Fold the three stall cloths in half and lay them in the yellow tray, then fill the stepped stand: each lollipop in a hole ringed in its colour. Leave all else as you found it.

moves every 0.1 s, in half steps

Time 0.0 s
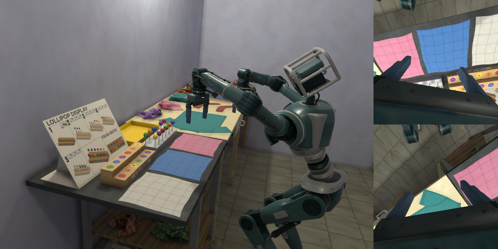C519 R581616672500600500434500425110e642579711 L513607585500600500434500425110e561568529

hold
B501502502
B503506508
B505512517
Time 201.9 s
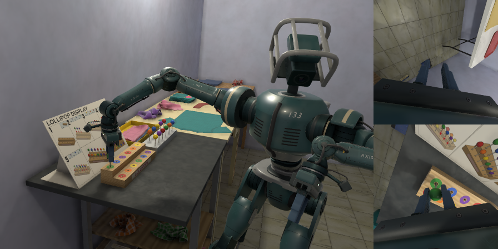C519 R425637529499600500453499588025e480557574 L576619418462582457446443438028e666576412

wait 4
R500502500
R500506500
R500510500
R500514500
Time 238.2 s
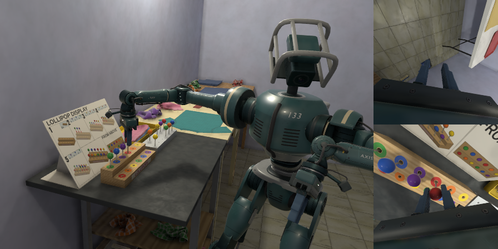C519 R436635566500600500453500588025e496583612 L576619418462582457446443438028e666576412

R500512500
R500510500
R500508500
R500506500
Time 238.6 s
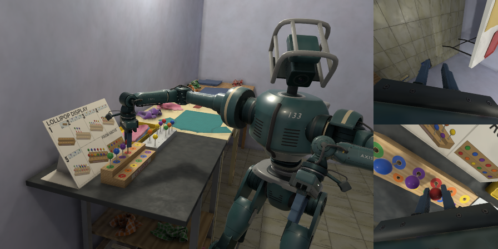C519 R436637566500600500453500588025e496584613 L576619418462582457446443438028e666576412

R500506500
R500504500
R500506500
R500508500
R500500500
hold
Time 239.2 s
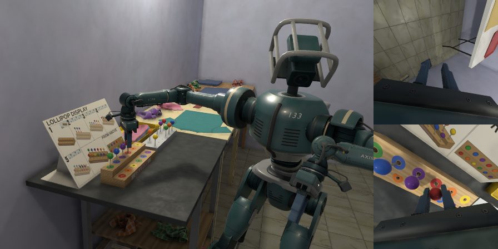C519 R436637566500600500453500588025e496584613 L576619418462582457446443438028e666576412

hold
hold
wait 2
R500500500500500500515
hold
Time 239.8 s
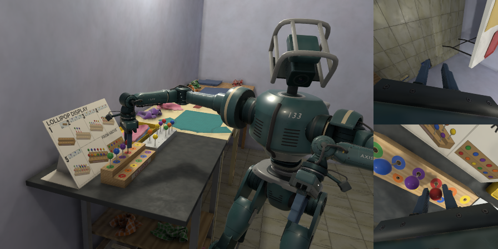C519 R436637566500600500453500588035e496584613 L576619418462582457446443438028e666576412

hold
hold
R500494500
R500478500
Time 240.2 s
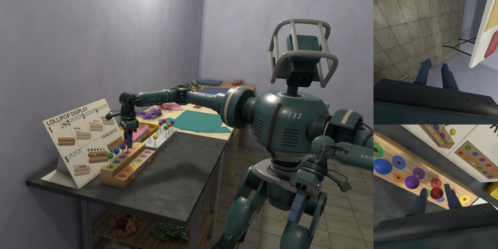C519 R436636566500600500453500588040e496584613 L576619418462582457446443438028e666576412

R499456502
R503434506501498498500
R507430520
R516460550
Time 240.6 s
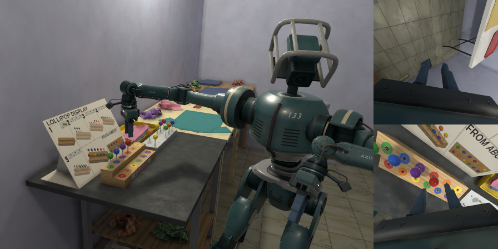C519 R437623569500600500452500588040e496584613 L576619418462582457446443438028e666576412

R524494577
R526510590
R527512588
R527514588
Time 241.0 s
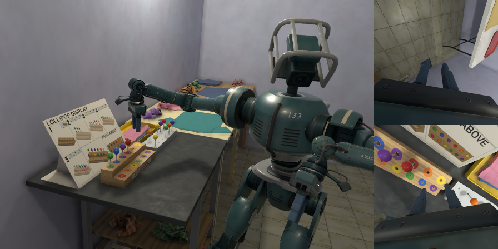C519 R443625588500600500452500588040e505595620 L576619418462582457446443438028e666576412

R526514587
R526512587
R527512588
R528512586e543514521
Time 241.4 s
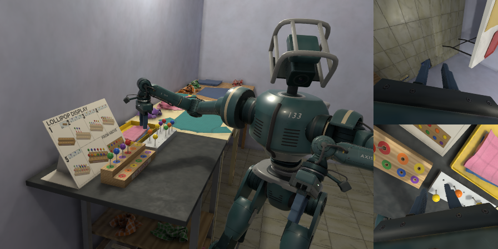C519 R449627608500600500452500588040e514602624 L576619418462582457446443438028e666576412

R526512582
R522512576
R518514562
R514512546
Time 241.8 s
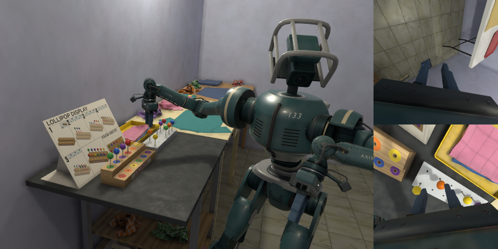C519 R453630623500600500452500588040e522604627 L576619418462582457446443438028e666576412

R509508530
R504504514
hold
hold
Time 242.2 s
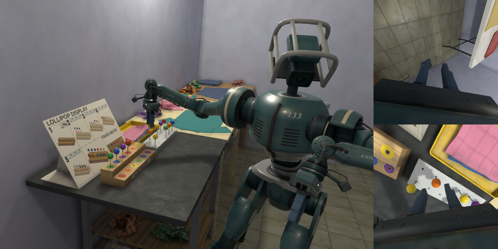C519 R454631626500600500452500588040e523604628 L576619418462582457446443438028e666576412

R502512501500502500500
R502524501499502502500
R501536503
R500544500
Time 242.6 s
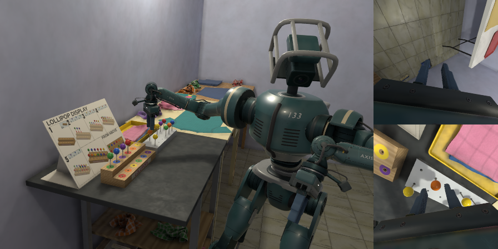C519 R455637626500600500453500588040e525606628 L576619418462582457446443438028e666576412

R500544500
R500538500
R500530500
R500520500
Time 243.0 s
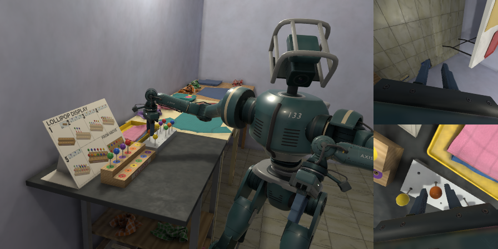C519 R455645626500600500453500588040e527608628 L576619418462582457446443438028e666576412

R500510500
hold
hold
R500500500500500500496
hold
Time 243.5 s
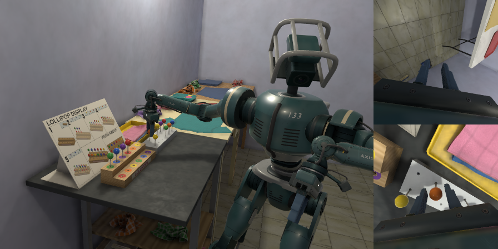C519 R455646626500600500453500588039e528609628 L576619418462582457446443438028e666576412

R500500500500500500496
R500500500500500500496
R500500500500500500496
R500500500500500500496
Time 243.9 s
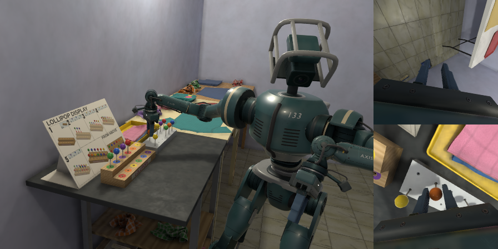C519 R455646626500600500453500588031e528609628 L576619418462582457446443438028e666576412

R500500500500500500496
R500500500500500500496
R500500500500500500496
hold
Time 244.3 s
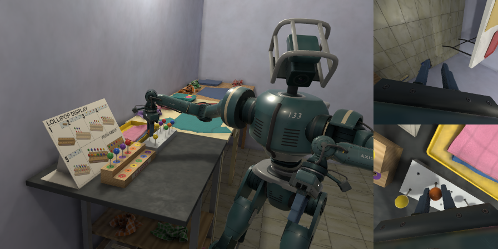C519 R455646626500600500453500588026e528609628 L576619418462582457446443438028e666576412

R500500500500500500496
R500500500500500500505
hold
hold
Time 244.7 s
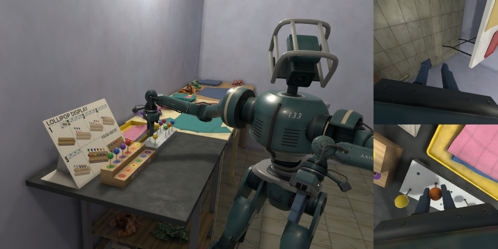C519 R455646626500600500453500588025e528609628 L576619418462582457446443438028e666576412

hold
hold
R500482500
R500462500
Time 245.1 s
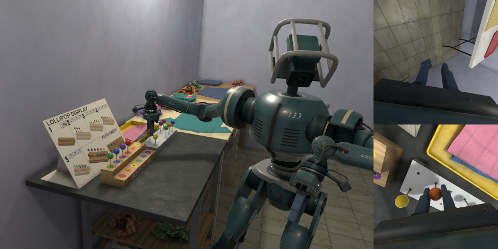C519 R455644626500600500453500588025e527609628 L576619418462582457446443438028e666576412

R500442500
R499428497
R494428481
R489440462501500498500e473468499
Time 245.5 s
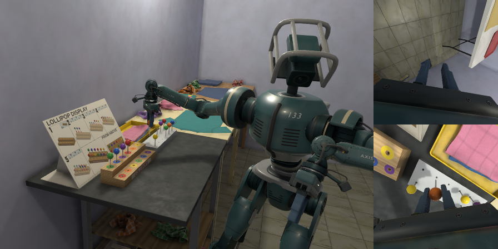C519 R454630625499600500453500588025e523604628 L576619418462582457446443438028e666576412

R483464443e472472496
R478488431e471484491
R475500425
R474500422
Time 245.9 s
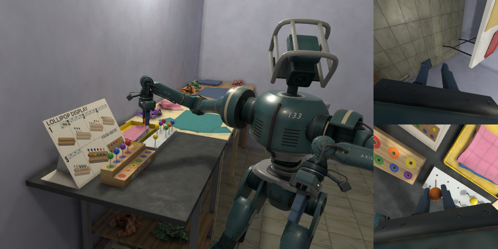C519 R450625610500600500453500588025e517599626 L576619418462582457446443438028e666576412

R476498423
R476500423
R476500423
R478500424
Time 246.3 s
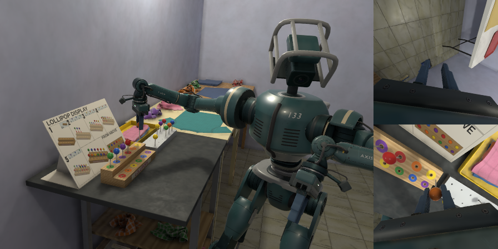C519 R444625593500600500453500588025e509595622 L576619418462582457446443438028e666576412

R480502432
R481504442
R486508458
R492514473
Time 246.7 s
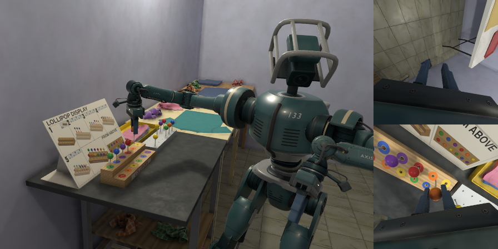C519 R441626580500600500453500588025e502591618 L576619418462582457446443438028e666576412

hold
R499502497
R500500500
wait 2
R498502499
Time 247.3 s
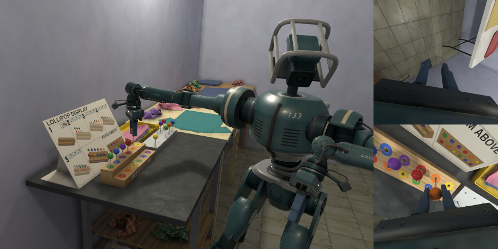C519 R440628579500600500453500588025e502590618 L576619418462582457446443438028e666576412

R496504498
R498508499
R500510500
R500512500
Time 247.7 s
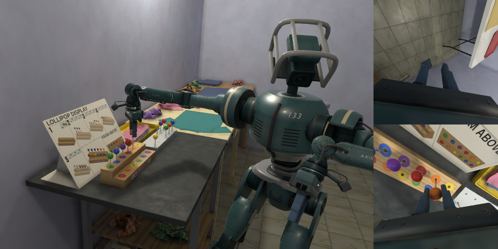C519 R440629579500600500453500588025e502590618 L576619418462582457446443438028e666576412

R500512500
R500512500
R500510500
R500510500
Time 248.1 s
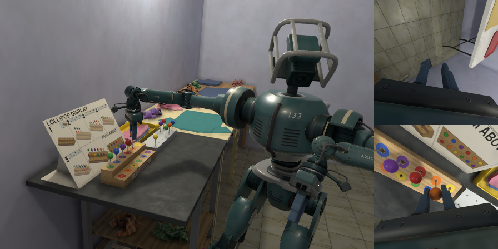C519 R440632579500600500453500588025e502591618 L576619418462582457446443438028e666576412

R500512500
R500514500
R500512500
R500510500
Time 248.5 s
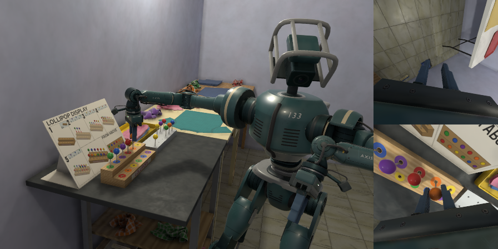C519 R440634579500600500453500588025e503591618 L576619418462582457446443438028e666576412

R500510500
R500512500
R500512500
R500508500
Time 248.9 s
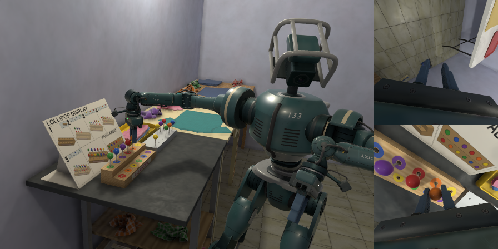C519 R440637579500600500453500588025e503591619 L576619418462582457446443438028e666576412

R500506500
R500506500
hold
R500506500
R500508500
R500500500
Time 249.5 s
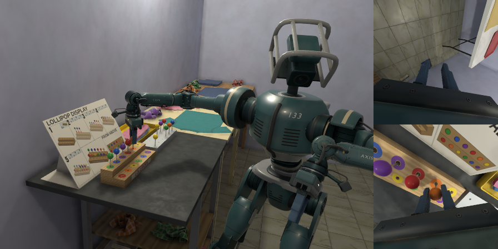C519 R440638579500600500453500588025e503591619 L576619418462582457446443438028e666576412

hold
hold
hold
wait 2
R500500500500500500515
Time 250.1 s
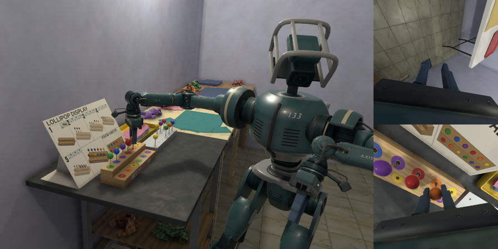C519 R440638579500600500453500588025e503591619 L576619418462582457446443438028e666576412

hold
hold
hold
R500496500
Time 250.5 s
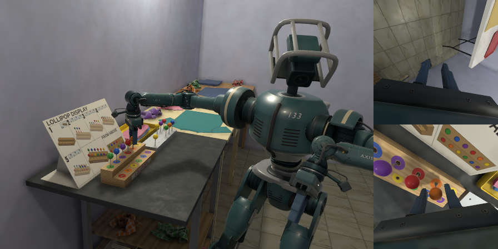C519 R440638579500600500453500588040e503591619 L576619418462582457446443438028e666576412

R500480500
R500460500
R501438503
R508430511
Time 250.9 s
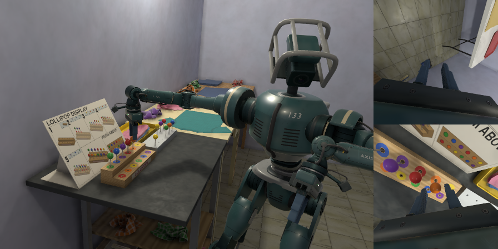C519 R440629579500600500453500588040e502591618 L576619418462582457446443438028e666576412

R526458535
R544494558
R552514567
R552518567e561538531
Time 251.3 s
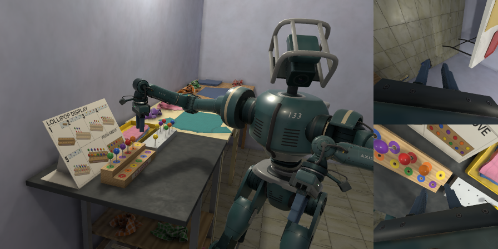C519 R448625589500600499453500588040e510598622 L576619418462582457446443438028e666576412

R552518567503500499500
R550518566
R545516559
R538516551
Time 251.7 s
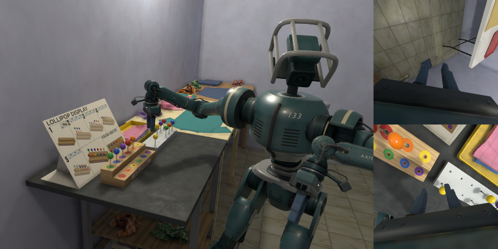C519 R459629603500600500453500588040e523605628 L576619418462582457446443438028e666576412

R527514538
R519510524e526500510
R509504512
hold
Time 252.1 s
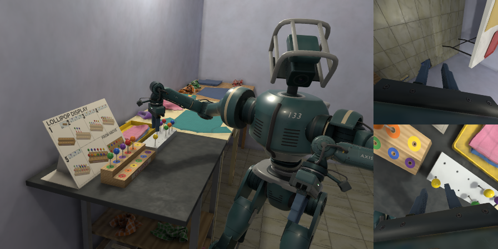C519 R463631610500600501453499588040e529606630 L576619418462582457446443438028e666576412

hold
R498502499
R500512500
R502522501498500499500
R503536499
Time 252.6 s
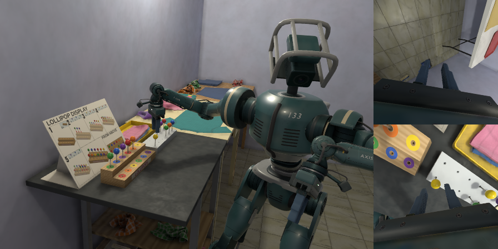C519 R464633610500600500453500588040e530607630 L576619418462582457446443438028e666576412

R500546500
R500546500
R500538500
R500528500
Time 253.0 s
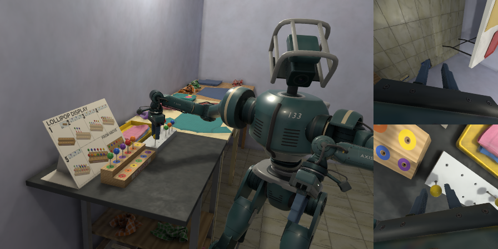C519 R464643610501600500453500588040e532609630 L576619418462582457446443438028e666576412

R500520500
R500510500
hold
R500500500
R500500500500500500496
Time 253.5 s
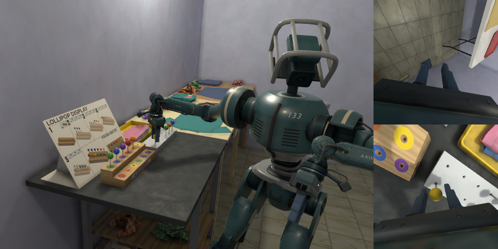C519 R464646610500600500453500588040e533610630 L576619418462582457446443438028e666576412

hold
R500500500500500500496
R500500500500500500496
R500500500500500500496
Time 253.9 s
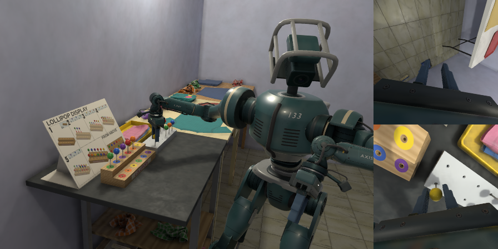C519 R464646610501600500453500588032e533610630 L576619418462582457446443438028e666576412

R500500500500500500496
R500500500500500500496
R500500500500500500496
R500500500500500500496
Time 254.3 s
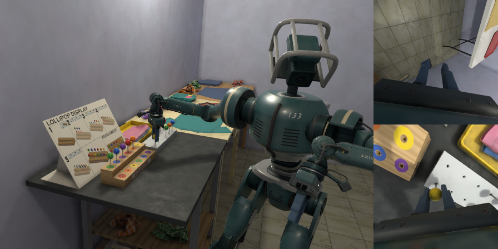C519 R464646610501600500453500588026e533610630 L576619418462582457446443438028e666576412

hold
R500500500500500500496
R500500500500500500505
hold
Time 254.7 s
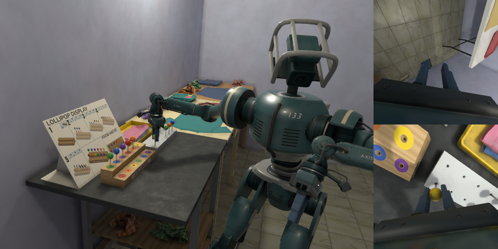C519 R464646610501600500453500588025e533610630 L576619418462582457446443438028e666576412

hold
hold
hold
R500480500
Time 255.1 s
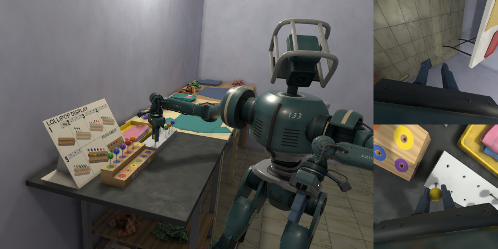C519 R464646610501600500453500588025e533610630 L576619418462582457446443438028e666576412

R500458500
R500436500
R496424495502498501500
R479428480
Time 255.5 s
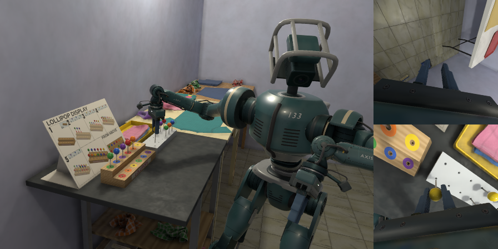C519 R463633609500600500453500588025e530606630 L576619418462582457446443438028e666576412

R461446463500500500500e445460493
R445472450
R438492443
R441500445
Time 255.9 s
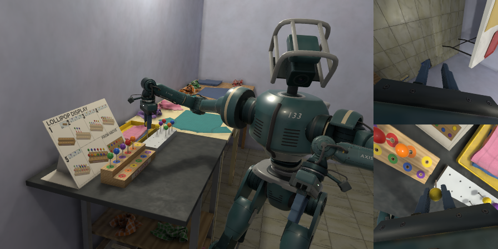C519 R452625599500600500453500588025e516598626 L576619418462582457446443438028e666576412

R451504453
R465510467
R477514480
R490510490
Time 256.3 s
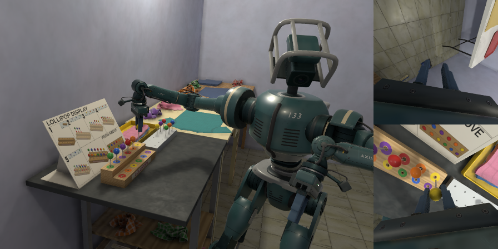C519 R444627591500600500453500588025e509594623 L576619418462582457446443438028e666576412

R497504496
hold
hold
hold
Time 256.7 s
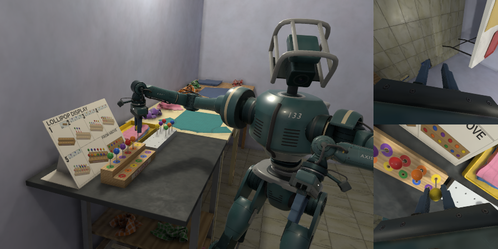C519 R444628591500600500453500588025e509594623 L576619418462582457446443438028e666576412

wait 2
R500502500
R500504500
R499508502
R499512502
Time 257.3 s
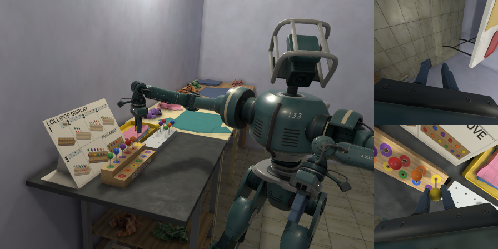C519 R444629591500600500453500588025e509594623 L576619418462582457446443438028e666576412

R500512500
R500510500
R500510500
R500512500
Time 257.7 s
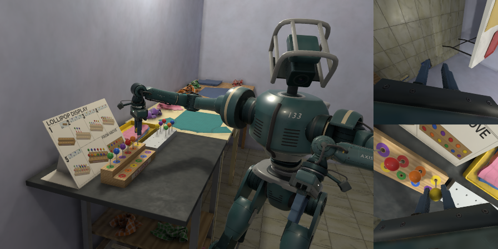C519 R444631591500600500453500588025e509595623 L576619418462582457446443438028e666576412

R500512500e501510498
R500512500e502516496
R498512499e501510498
R500512500e502502501
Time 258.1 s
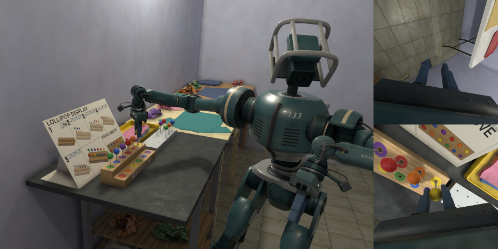C519 R444634591500600500453500588025e510597623 L576619418462582457446443438028e666576412

R500510500
R500510500
R500512500
R500512500
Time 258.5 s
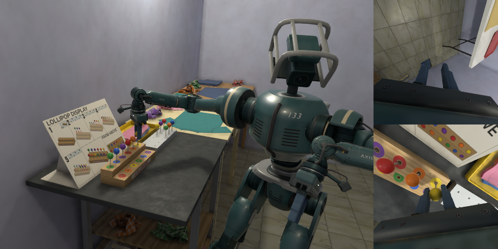C519 R444636591500600500453500588025e510597623 L576619418462582457446443438028e666576412

R500508500
R500504500
R500504500
R500504500
